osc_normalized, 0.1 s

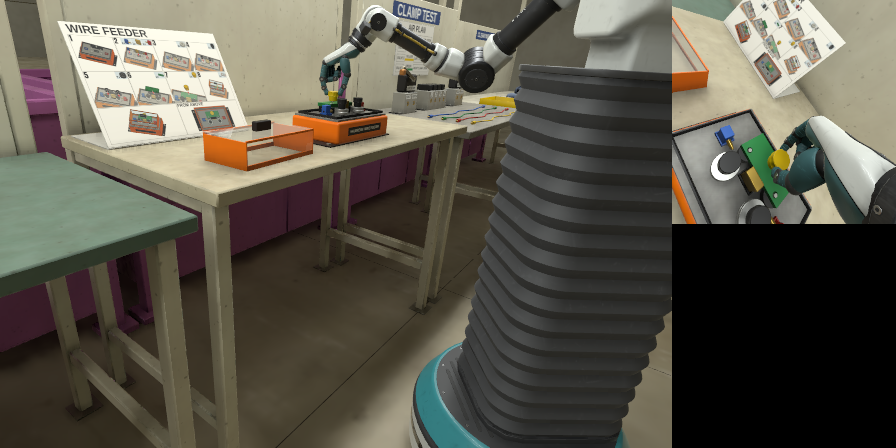R 542 -436 980, 0 1 -100, 98 -18 0, 13, tips 15 28 124, 16 68 125, 7 43 67, -10 40 60, -21 40 54. Base. Camera 588 855 1089, -6 -92 -38, -100 4 6

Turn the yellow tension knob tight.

[0.002, -0.004, 0.000, 0.003, -0.008, -0.337, 1.00, 0.000, 0.000, 0.000, 0.000, 0.000, 0.000, 0.000, 0.000, -0.012, 0.000, 0.006, -0.011, -0.002, 0.008, -0.013, 0.000, 0.000, 0.000]
